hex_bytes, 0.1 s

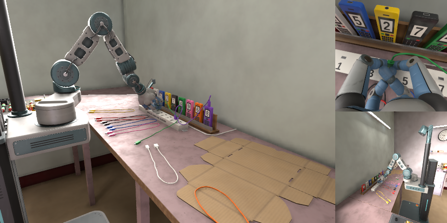R -62 369 1246, 48 75 46, 14 46 -88, 0, tips 0 -22 155, 16 0 155, 0 -22 128, 5 0 144. Base. Camera 416, 0 30 95, 100 -1 0

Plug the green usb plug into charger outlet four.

8197EC7DE800800800FFF800800800800800800800800800800800800800800800
